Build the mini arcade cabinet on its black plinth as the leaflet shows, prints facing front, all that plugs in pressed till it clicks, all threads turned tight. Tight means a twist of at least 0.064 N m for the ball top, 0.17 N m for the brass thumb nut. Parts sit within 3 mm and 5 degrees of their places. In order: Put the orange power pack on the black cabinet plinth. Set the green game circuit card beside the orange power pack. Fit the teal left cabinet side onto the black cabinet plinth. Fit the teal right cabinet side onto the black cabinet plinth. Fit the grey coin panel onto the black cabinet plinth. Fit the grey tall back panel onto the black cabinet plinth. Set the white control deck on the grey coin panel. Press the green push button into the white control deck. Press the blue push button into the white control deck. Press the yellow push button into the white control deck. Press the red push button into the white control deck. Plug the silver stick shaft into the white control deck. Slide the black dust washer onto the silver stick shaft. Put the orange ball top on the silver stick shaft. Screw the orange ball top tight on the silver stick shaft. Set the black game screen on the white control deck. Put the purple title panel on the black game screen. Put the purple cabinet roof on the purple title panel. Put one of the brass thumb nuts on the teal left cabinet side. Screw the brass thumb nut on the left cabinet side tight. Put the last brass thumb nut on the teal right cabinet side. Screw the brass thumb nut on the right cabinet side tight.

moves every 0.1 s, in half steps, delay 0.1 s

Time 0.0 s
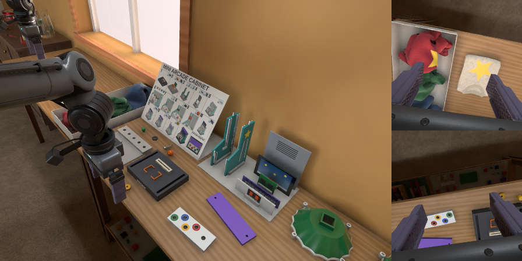C538 R453630348500600500431500572094e424537284 L336613507500600500431500572094e266529485

hold
R500498500 L500498500
R500490500e500490500 L500490500e500490500
R500480500e500480500 L500480500e500480500
R500474500e500472500 L500474500e500472500
R500466500e500466500 L500466500e500466500
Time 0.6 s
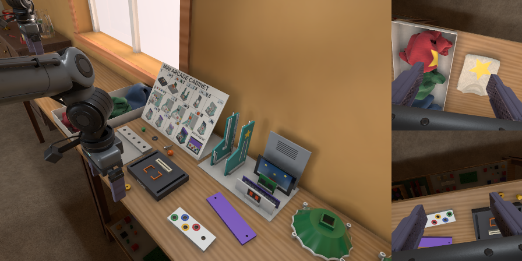C538 R453628348500600500431500572094e424535283 L336610507500600500431500572094e266527485

R500458500e500460500 L500458500e500460500
R500450500e497456499 L500450500e499456498
R500450500e496454499 L500450500e501454497
R500456500e500458500 L500458500e502458499
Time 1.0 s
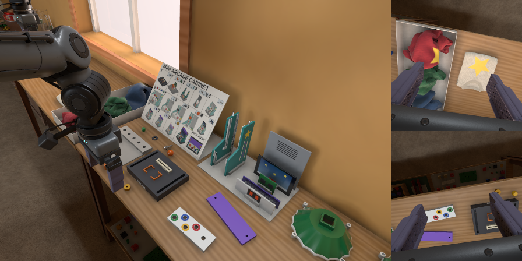C538 R452618348500600500431500572094e424526283 L336601507500600500431500572094e266518484

R500458500e500460500 L500458500e500458500
R500458500e500458500 L500458500e500458500
R500460500e500458500 L500458500e500458500
R500462500e503460501 L500462500e501460502
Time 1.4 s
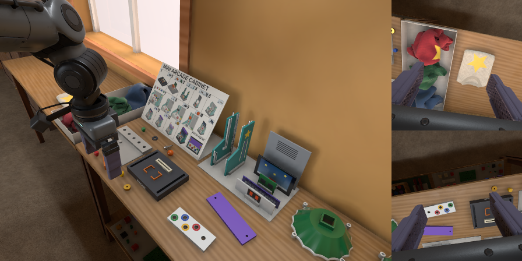C538 R452608348500600500431500572094e423517283 L336591507500600500431500572094e266508484

R500460500e503460501 L500462500e501460502
R500458500e500458500 L500458500e500458500
R500458500e498458501 L500456500e499458498
R500460500e500460500 L500460500e500460500
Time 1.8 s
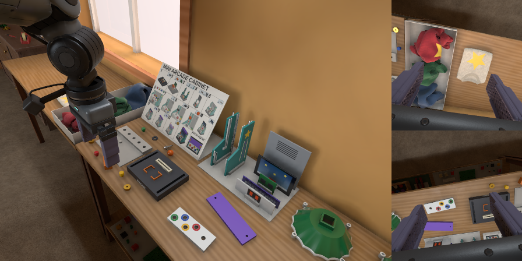C538 R452599348500600500431500572094e424507283 L336582507500600500431500572094e266499484

R500460500e500460500 L500460500e500460500
R500462500e500460500 L500462500e500460500
R500460500e500460500 L500462500e500460500
R500460500e500460500 L500460500e500460500
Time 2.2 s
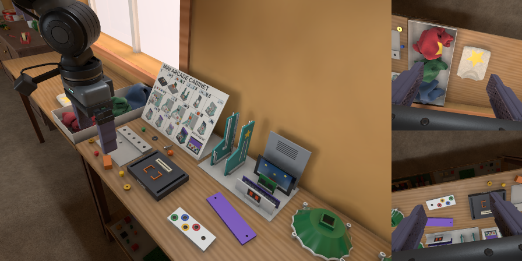C538 R452590348500600500431500572094e424498283 L336573507500600500431500572094e266490484

R502460499e500460500 L500458500e500460500
R500462500e500460500 L500460500e500460500
R500460500e500460500 L500460500e500460500
R500460500e500460500 L500460500e500460500
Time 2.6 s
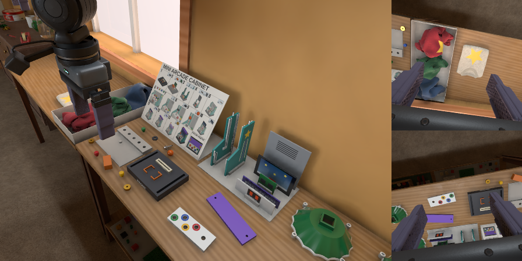C538 R453581348500600500431500572094e423489283 L336564507500600500431500572094e266481484

R500460500e500460500 L500462500e501462502
R500460500e500460500 L500462500e500462500
R500462500e502462499 L500462500e500462500
R500466500e503464501 L500466500e501462502
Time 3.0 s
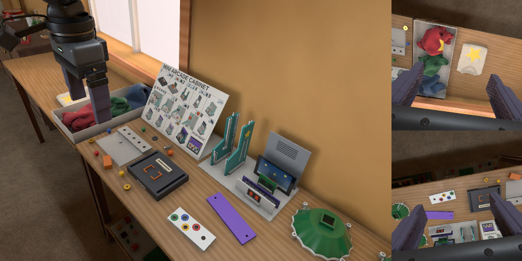C538 R452572348500600500431500572094e423480283 L336555507500600500431500572094e266472484

R500474500e504466501 L500472500e501464504
R500482500e504476501 L500482500e501476504
R500490500e502488499 L500490500e501488502
hold
